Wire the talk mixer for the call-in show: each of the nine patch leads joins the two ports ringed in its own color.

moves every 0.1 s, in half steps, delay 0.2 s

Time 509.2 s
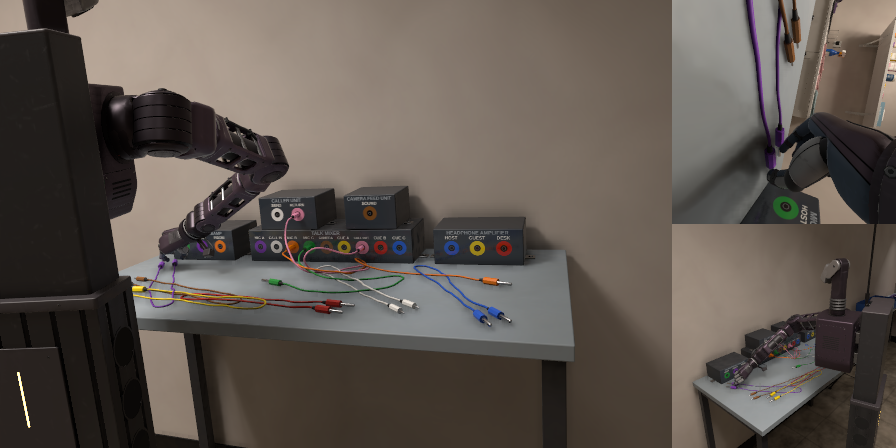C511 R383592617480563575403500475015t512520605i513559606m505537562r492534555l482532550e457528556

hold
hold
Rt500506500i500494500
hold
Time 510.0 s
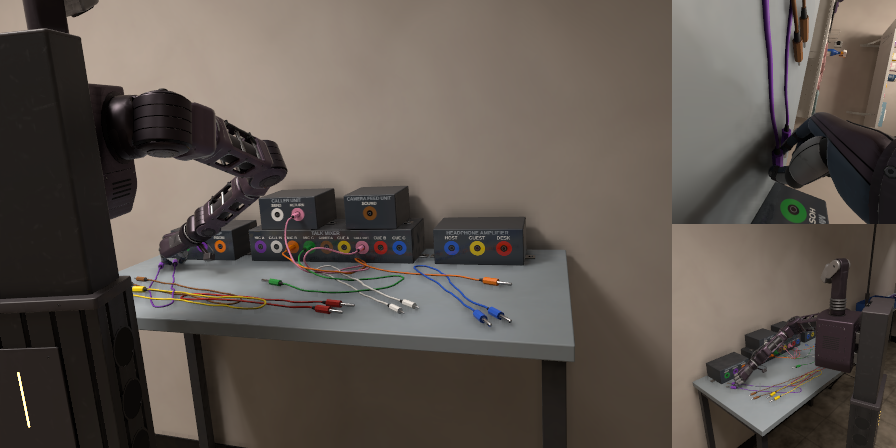C511 R383594617481563575403500475006t512526605i513553606m505537562r492534555l482532550e457529556

Rt501512495i502486494m500500498r500500498l500501499
Rt502520491i504479490m500500497l501500498
Rt502522491i504480491r500500497l501500498
R498494497t503523491i504480491m500500497l501500498
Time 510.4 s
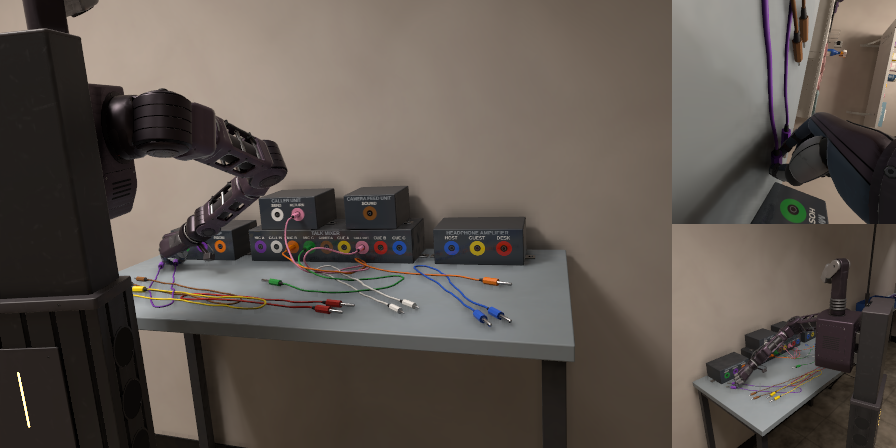C511 R383593617481563575403500475003t513527604i513549605m505537561r492534554l482533549e457529556

R498486497r500500498l501500498
R499474498m500500497r500500498
R497462500r500500498l500500498
R497462500
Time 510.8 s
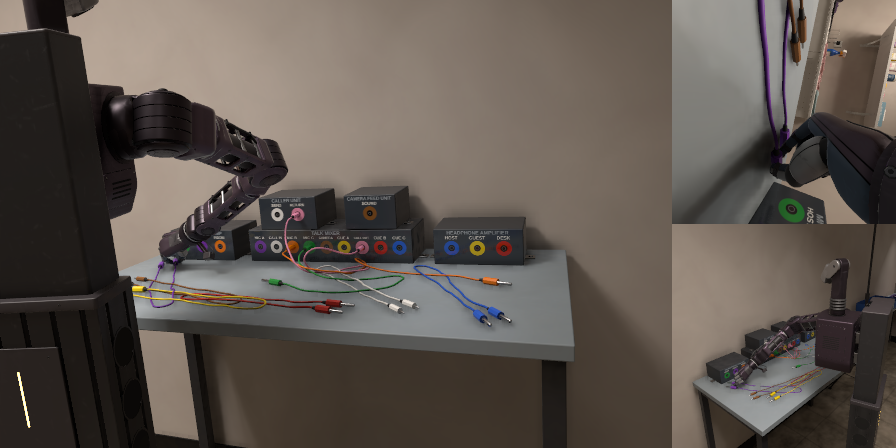C511 R383592616481563575403500475002t512528604i513549605m505537558r492534552l483533547e458527556

R497470500i504479490m500500498r500500498l500500498
R499484498
hold
Rm500500498r500501498l500501499
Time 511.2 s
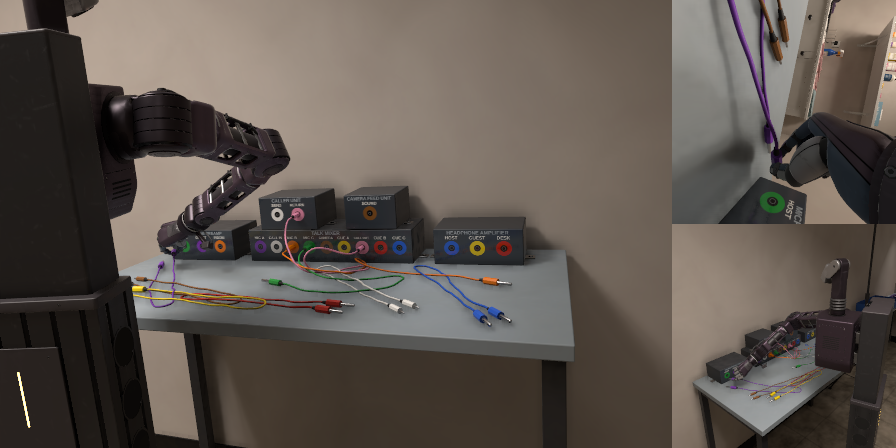C511 R383585617481563575403500475002t512528604i513549605m505537556r492534550l482533545e459522557

hold
hold
R508492494500506500500
R522484489500510500500
R544476479500518500500m500501499r499501499l500501500
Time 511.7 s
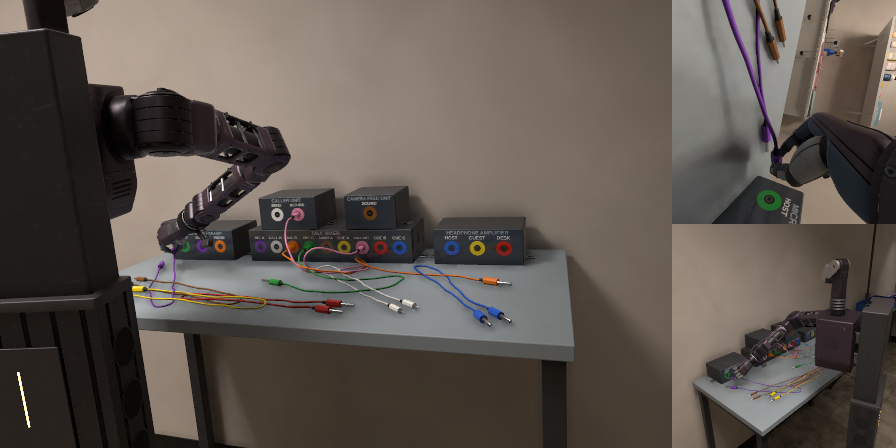C511 R383585617481563575403500475002t512528604i514549605m505537554r492535548l482534543e460522556

R564472469500524500500
R581478461500530500500
R590484460500532500500
R592492459499532498500
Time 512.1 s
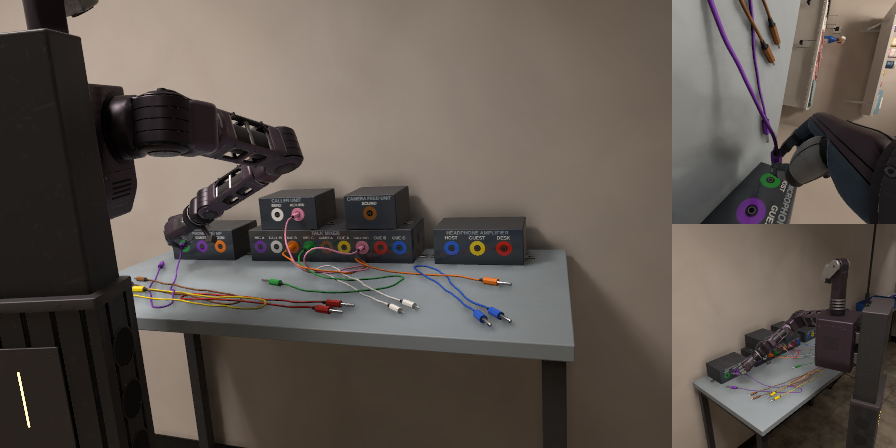C511 R394580612492563577401500489003t512528604i514549605m505538553r491535547l482535543e473523548

R592498459499532498500
R592500459500534500500
R593502460500534500500e549508426
R590506463500532500500e541502432
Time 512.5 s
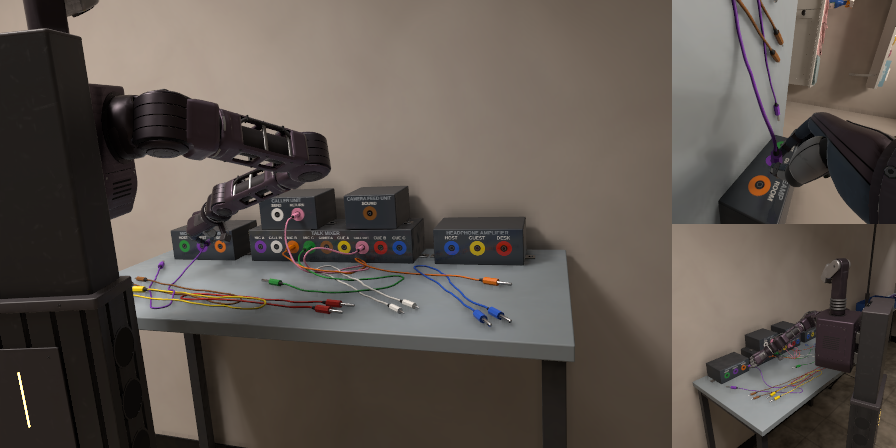C511 R416579603512564576401500516003t512528604i514549605m505538553r491536547l482535543e486527532

R583512467500528500500e533500438
R563520480500522500500
R541524494499514498500
R520524503
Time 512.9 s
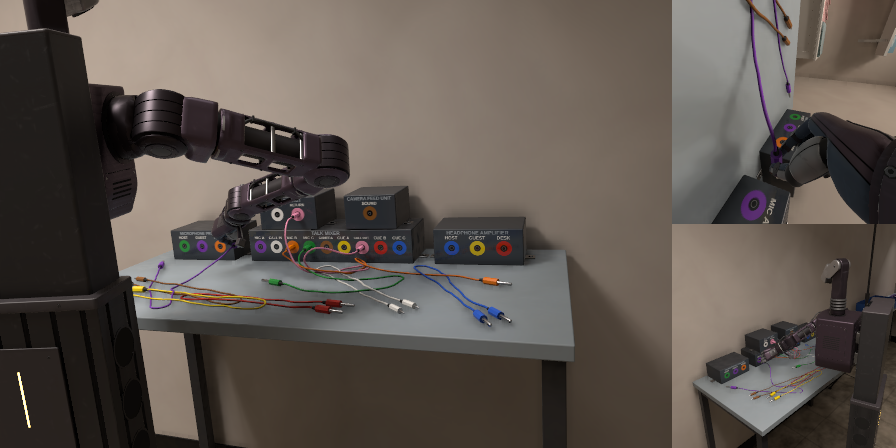C511 R432581596526564573406500533003t512528604i514549605m505538553r491536547l482535543e493527520

R506516505
R500508503
R498502501502502499500t504522490r500501500
hold
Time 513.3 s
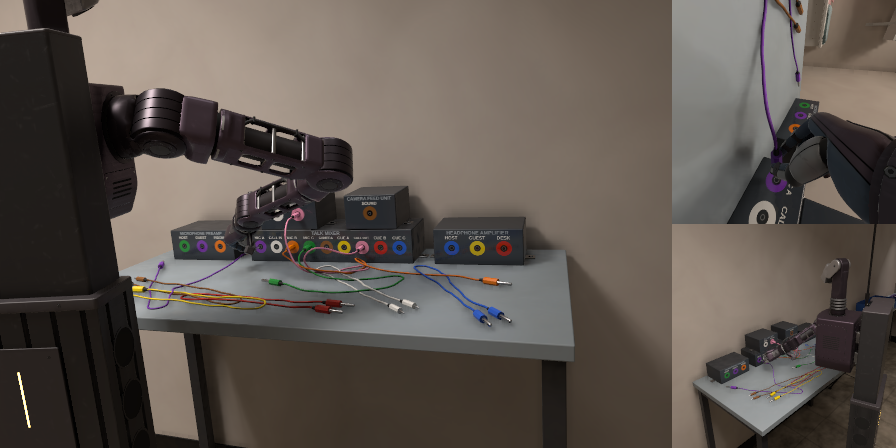C511 R437585597529564571407500537003t512528604i514549605m505538553r491536547l482535543e493529519

R497498500500500500500
hold
hold
R500500503500498500500
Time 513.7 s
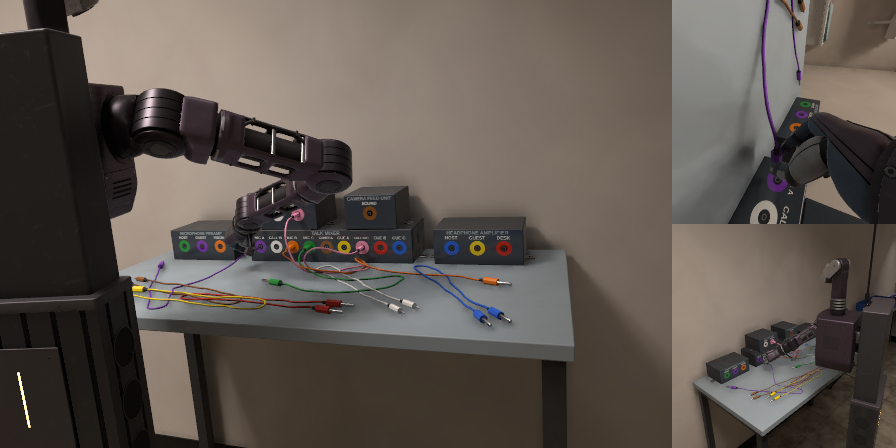C511 R437585597529564571407500538003t513528604i514549605m505538553r491536547l482535543e493529519

R502500506
R502500509500498500500
R503498510500496500500
R502498513
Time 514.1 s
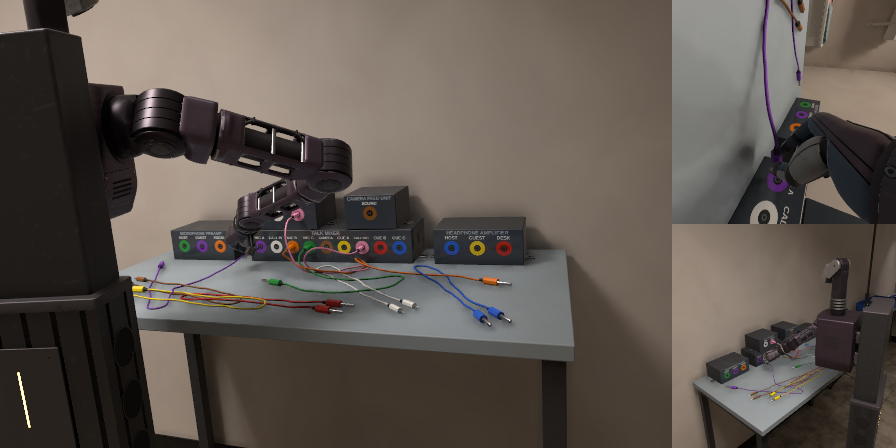C511 R437585598529564571407500537003t513528604i514549605m505538553r491536547l482535543e492529519

R502500513
R504500515
R505498516
R504498515
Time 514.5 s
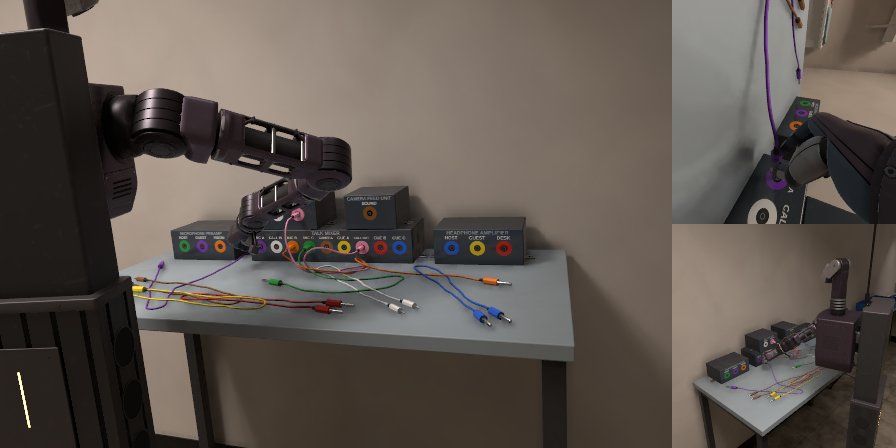C511 R438585600527564572407500536003t513528604i514549605m505538553r491536547l482535543e492528521

R504500512
hold
R504500509
hold
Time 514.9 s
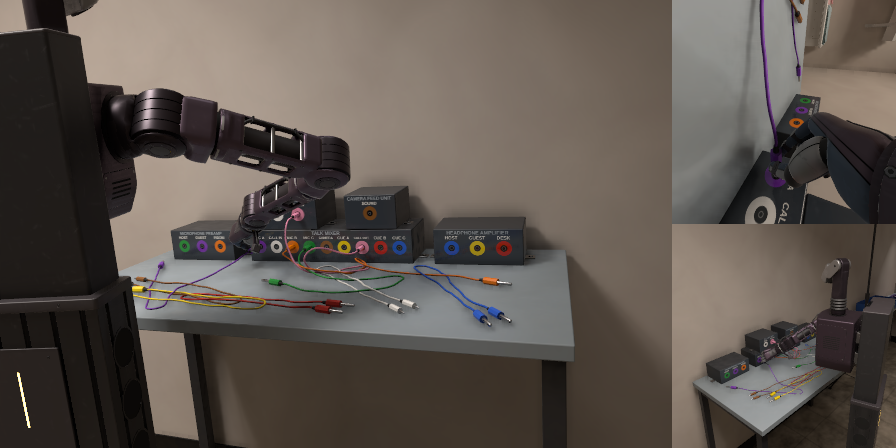C511 R438585602527564572406500535002t515529604i514550605m505538553r491536547l482535543e492528522

hold
Rt500521491
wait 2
R504502505t499511496i501489496
Rt501500500i500499500
R502500503t500498500i500502500
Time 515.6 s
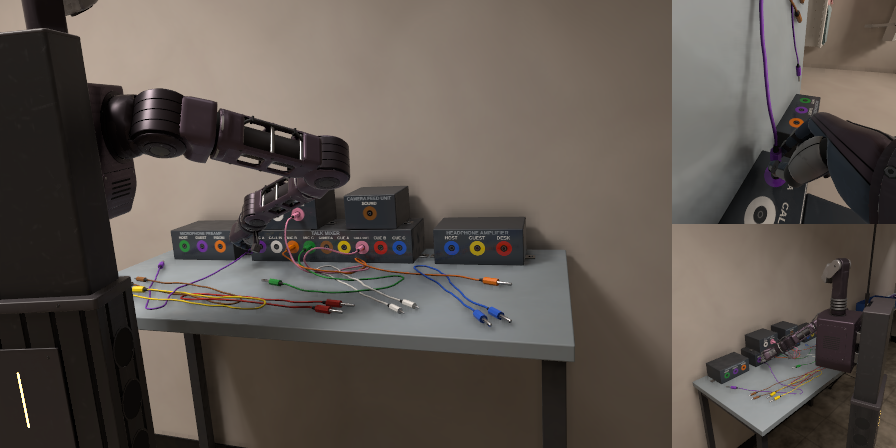C511 R438585602527564572406500535003t515529604i513550605m505538553r491536547l482535543e492528522

R500500503t500497500i500502500
R496500498500500500500
hold
hold
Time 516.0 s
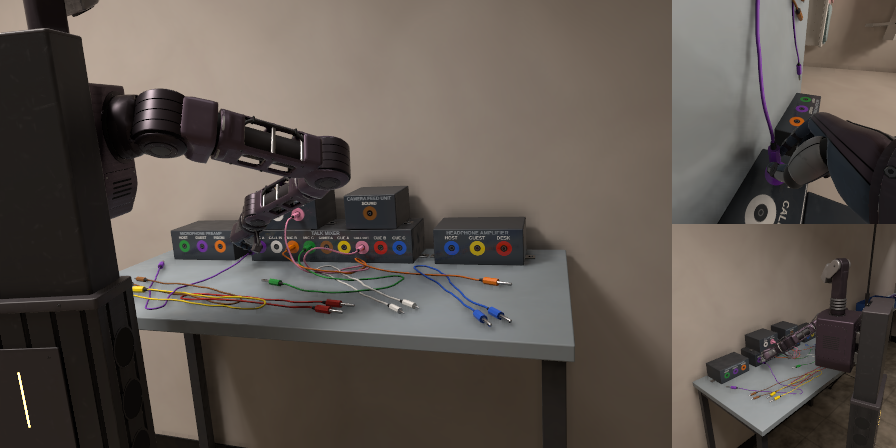C511 R438585603527564572406500535007t516525604i513552605m505538553r491536547l482535543e492528522

Rt499500500i500501500m500499502r500499502l500500501
Rt498499501m500499503r500498503
Rm500499506r500497504l500498504
Rt498499501i499501500m500500504r500499504l500499503
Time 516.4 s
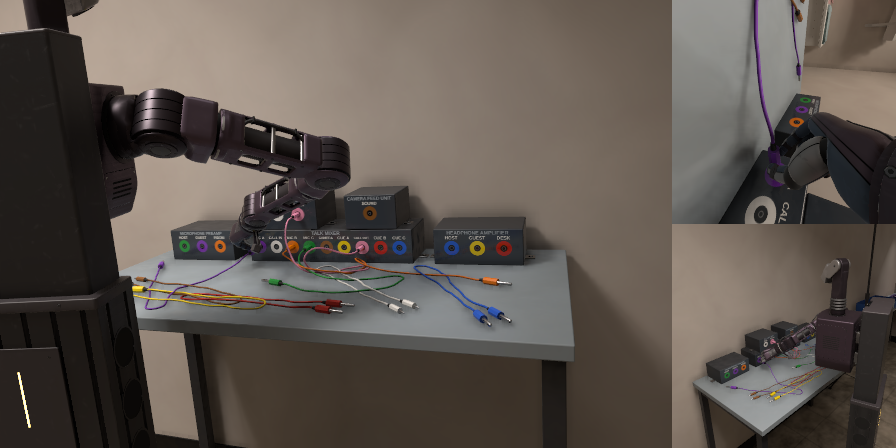C511 R438585603527564572406500535007t515525604i513553605m505537554r491535549l482535544e492528522

Rm500500502r500500504
Rt499500500m500500502l501500501
Rl501500501
Rr500500502l500500501
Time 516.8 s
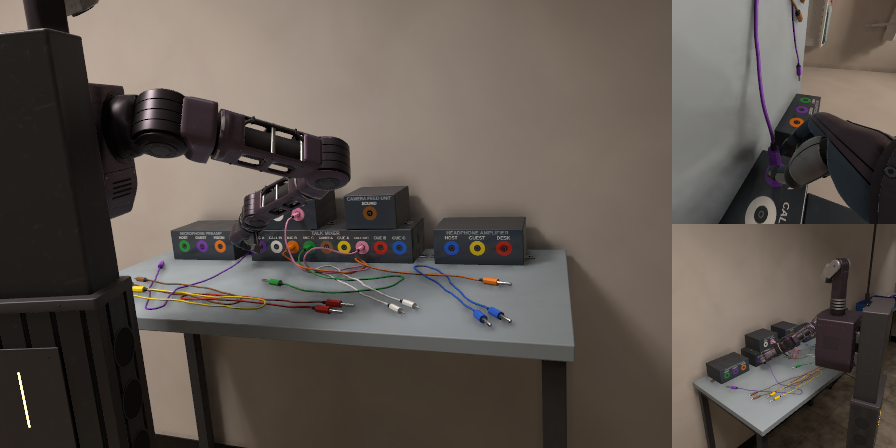C511 R438585603527564572406500535009t513524605i513554605m505537559r491534554l482533547e492528522

R498500497m500500502l500500501
R496500495l500500501
R497502492500502500500m500500502l500500501
R494504489498504501500m500500502l500500501
R494504492498504501500
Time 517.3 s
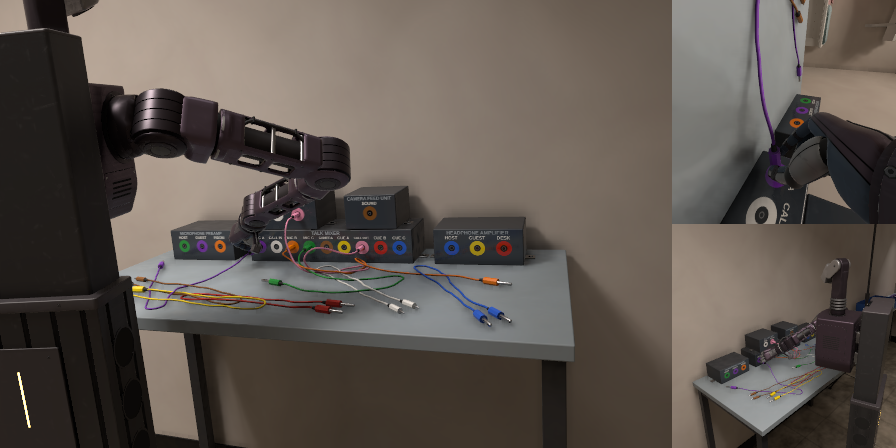C511 R438586602527564572407500536008t513524605i513554605m506537561r491534555l482533549e492528521

hold
R496500498l501500501
hold
Rt500505500i501495500
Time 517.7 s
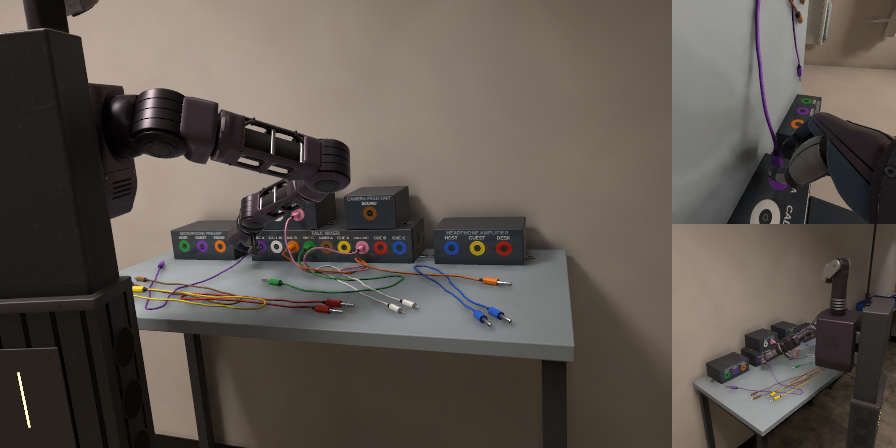C511 R438586601528565571407500537008t513524605i513554605m506536562r491534556l482533549e492529521

hold
Rt500505500i501495500
Rt500507498i500494498m500500499
Rt501516494i502485494m500500497r500500497l500500498
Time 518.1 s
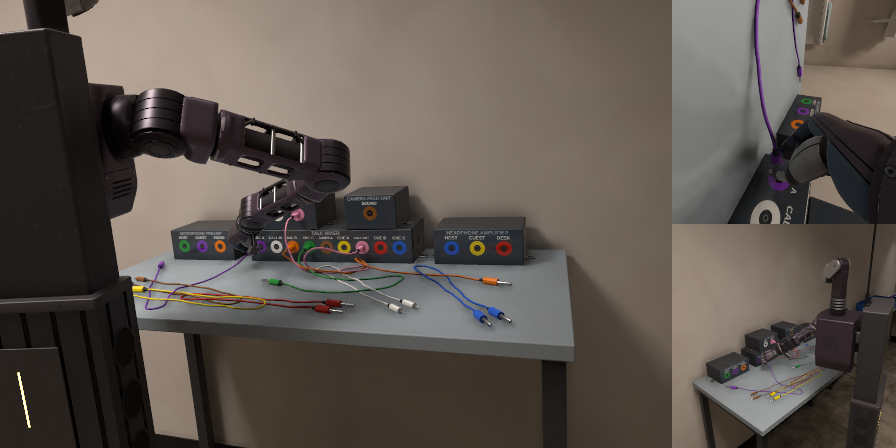C511 R437586601528565571407500537004t513527605i513551606m506537563r491534556l482533550e492529521

Rt502523490i504478490
R500498500502500499500t503523490i504478490m500500497
R502498499503496498500i504478489m500500497r500500498l501500498
R504496502503496498500t503522490r500500498
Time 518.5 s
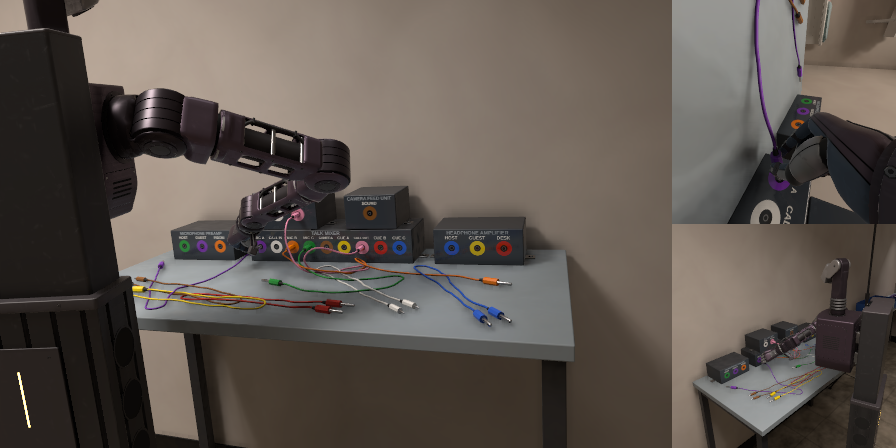C511 R438586601528565571407500537002t513529604i513550605m506537560r491534553l482533548e492529521

R503498508502496499500m500500497r500500498l501500498
R503498510502498499500
R504498512m500500497r500500498l500500498
R504498512
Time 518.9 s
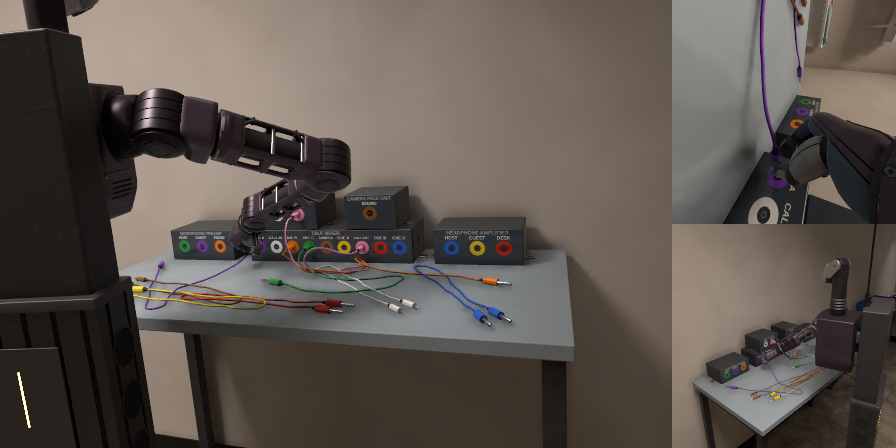C511 R438586601527563572406500535001t514529604i515550605m506537556r492534551l483533546e492529520

hold
Rm500501498r500501498l500501498
hold
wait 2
Rr500501499l500501500
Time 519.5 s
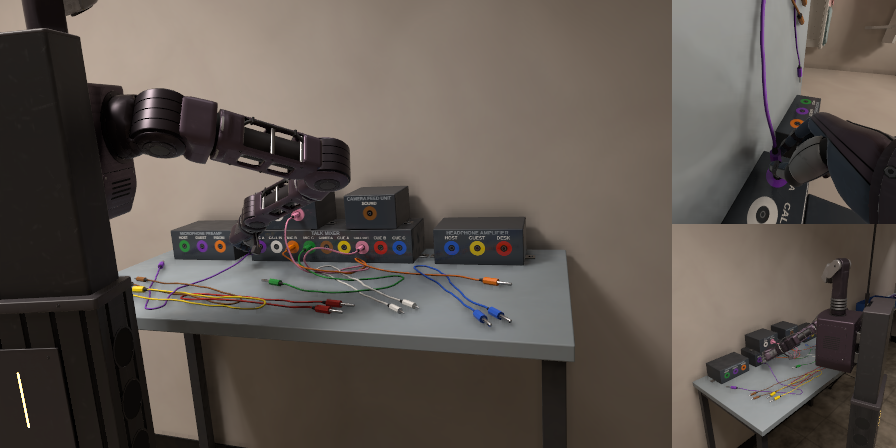C511 R438586602527563573406500535002t515529604i515550605m506538553r492535548l482534543e492529521

R506498511
R505498514
R506498515
R506500515
hold
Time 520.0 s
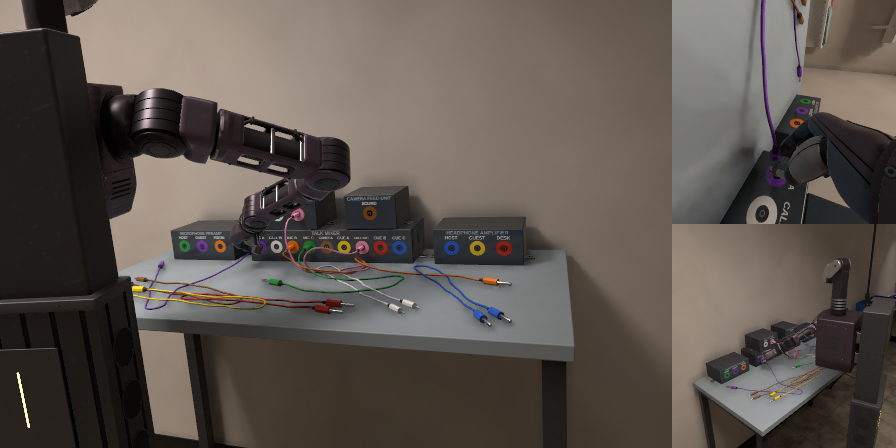C511 R439585602527563573406500535002t514529604i515550605m506538553r492535547l482535543e492528521

hold
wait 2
R502500506t501511496i501488496
R501500504t500501500i500499500
R501500502500500500500t500498500i500502500
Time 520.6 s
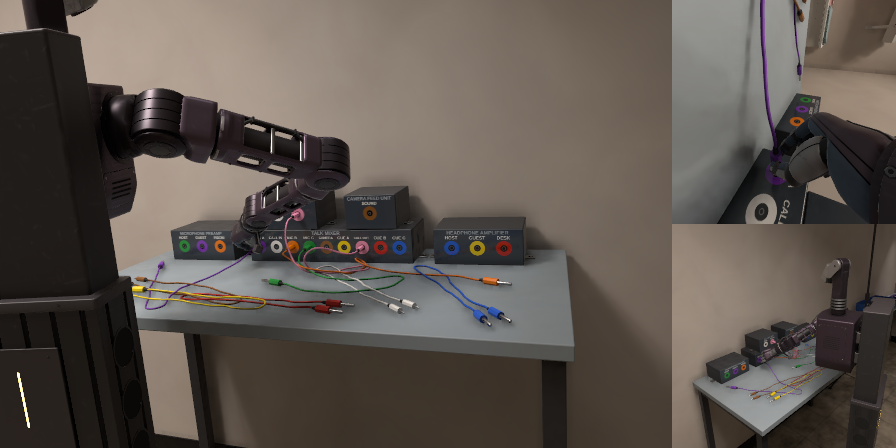C511 R439585603527563573406500535003t514529604i515550605m506538553r492535547l482535543e492528521

R499500498t500496500i500504500
R495498494
R493498488
R490498480t499498500i499501500m500499503r500499502l500500501
R489498478i498501500m500499506r500499505l500498504
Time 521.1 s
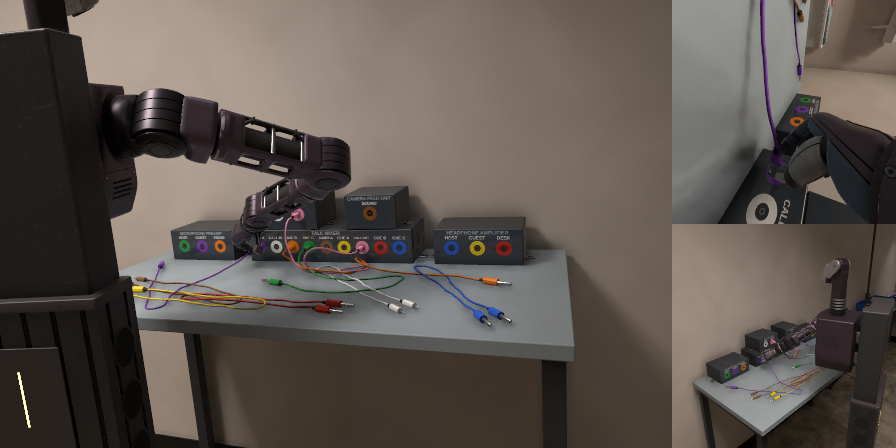C511 R439585602527563573406500535008t514525604i515554605m506538553r492535547l482535543e492528520

R492500483t499498500i498501500m500498506l500499503
R496500491m500500505l501498504
Ri499501500m500500502r500500502l501499503
Rm500500502
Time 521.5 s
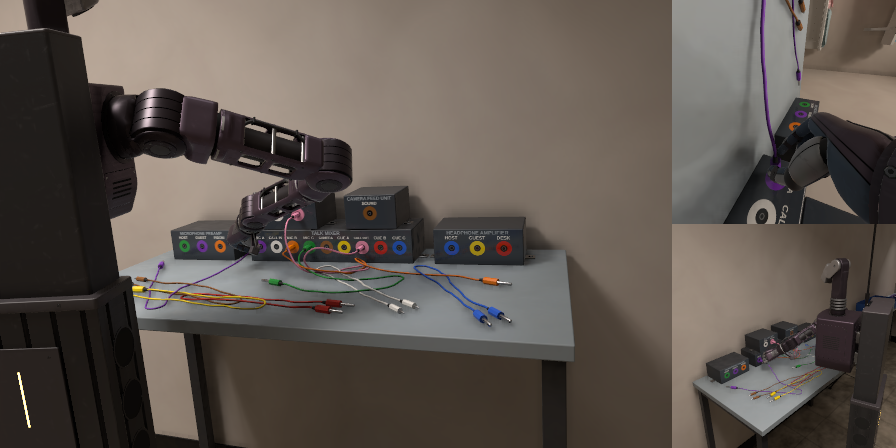C511 R437585599527563573406500535010t513523604i513555605m506536558r492534552l482534546e493529519

Rt499504500i500495500m500500503r500499503l500500502
Ri500495500
Ri501495500
Rt500503500i501495500
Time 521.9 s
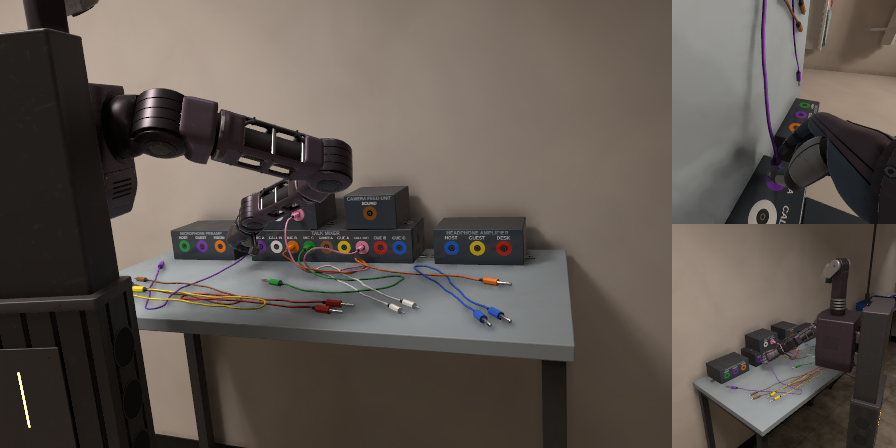C511 R437585598527563573406500535006t512526604i513552605m506536562r492533555l482533550e493529519

Rt500503500
Ri500497500
Rt500503501
Rt500499500i500498499
